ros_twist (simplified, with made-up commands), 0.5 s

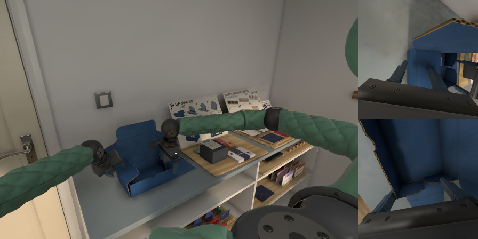R 787 120 64, 18 3 -98, 97 17 18, 110. L 794 355 90, 43 -44 -79, -4 -89 46, 56. Base. Camera 5 413 604, 85 -39 -34, -42 -91 -1

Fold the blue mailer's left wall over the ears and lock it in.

right_twist: {linear: {x: 0.001, y: 0.001, z: 0.004}, angular: {x: 0.00, y: 0.00, z: 0.00}}
right_gripper: {position: 0.110}
left_twist: {linear: {x: 0.000, y: -0.025, z: -0.071}, angular: {x: 0.47, y: -0.05, z: 0.21}}
left_gripper: {position: 0.051}
cmd_vel: {linear: {x: 0.000, y: 0.000}, angular: {z: 0.000}}
